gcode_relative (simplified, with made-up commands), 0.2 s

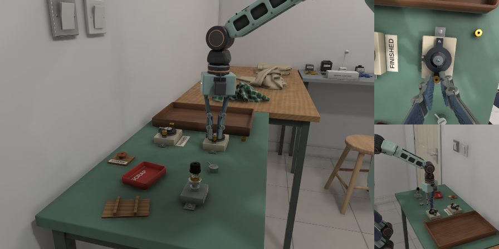R 490 -282 61, 1 2 -100, -87 -49 -2, 15. Camera 208 522 388, 40 -85 -34, -90 -43 1

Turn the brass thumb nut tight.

G91 G1 X-0.9 Y-0.9 Z-0.2 A0.0 B0.3 C-23.8 S9.0
